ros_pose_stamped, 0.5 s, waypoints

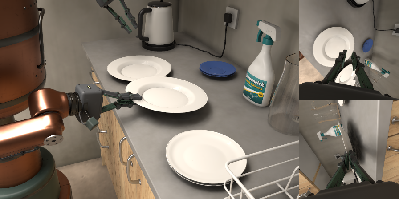R 428 -225 64, 96 17 -21, -21 -3 -98, 3. L 535 148 185, 51 -29 -81, 70 -40 59, 22. Camera 209 -935 495, 31 81 -50, 94 -35 0
right_pose: {position: {x: 0.4283, y: -0.2251, z: 0.0637}, orientation: {x: -0.596, y: 0.500, z: -0.402, w: 0.482}}
right_gripper: {position: 0.0027}
left_pose: {position: {x: 0.5351, y: 0.1483, z: 0.1851}, orientation: {x: 0.823, y: 0.477, z: 0.155, w: 0.268}}
left_gripper: {position: 0.0220}

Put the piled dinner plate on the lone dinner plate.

right_pose: {position: {x: 0.4318, y: -0.1999, z: 0.0875}, orientation: {x: -0.609, y: 0.475, z: -0.391, w: 0.501}}
right_gripper: {position: 0.0000}
left_pose: {position: {x: 0.5347, y: 0.1483, z: 0.1853}, orientation: {x: 0.823, y: 0.477, z: 0.155, w: 0.268}}
